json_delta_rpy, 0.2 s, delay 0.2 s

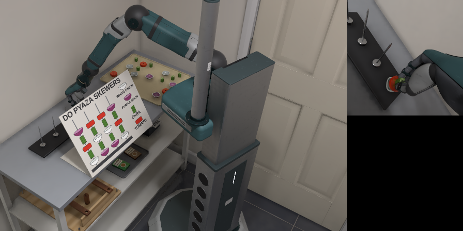R 542 370 90, -13 -9 -99, 80 58 -16, 9, tips 15 30 125, 21 55 125, 4 54 125. Base. Camera -851 987 1345, 56 -50 -66, -63 -78 5

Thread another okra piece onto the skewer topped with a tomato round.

{"arm": {"position": {"x": 0.2, "y": 0.1, "z": 5.7}, "grip": 0.22, "thumb": {"thumb_x": -0.2, "thumb_y": -6.3, "thumb_z": 0.2}, "index": {"index_x": 0.2, "index_y": 9.1, "index_z": 0.3}, "middle": {"middle_x": 0.0, "middle_y": 8.8, "middle_z": 0.8}}}
